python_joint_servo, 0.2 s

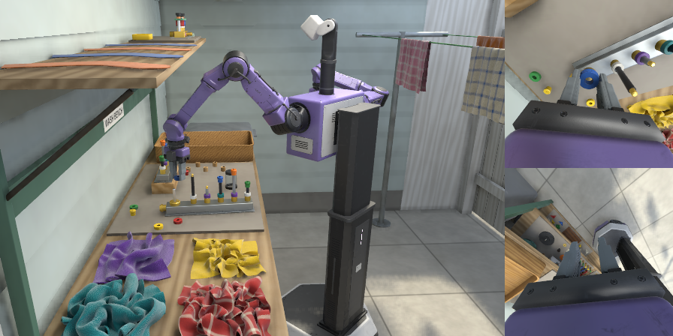R joints 141 94 59 117 42 140 43, 383 -430 272, 0 0 -100, -95 -32 0, 33. L joints 161 32 -35 105 -7 -48 86, 376 546 153, 1 0 -100, -97 -25 -1, 31. Torso joints 813. Base. Camera -924 1494 749, 64 -69 -33, -73 -68 0
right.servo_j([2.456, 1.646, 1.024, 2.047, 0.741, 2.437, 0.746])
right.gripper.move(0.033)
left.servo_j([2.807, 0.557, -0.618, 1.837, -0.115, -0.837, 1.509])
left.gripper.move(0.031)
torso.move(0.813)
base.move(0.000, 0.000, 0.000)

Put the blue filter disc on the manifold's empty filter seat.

right.servo_j([2.456, 1.645, 1.023, 2.045, 0.741, 2.436, 0.746])
left.servo_j([2.786, 0.574, -0.691, 1.787, -0.046, -0.836, 1.484])
left.gripper.move(0.000)
base.move(0.000, 0.000, -0.001)
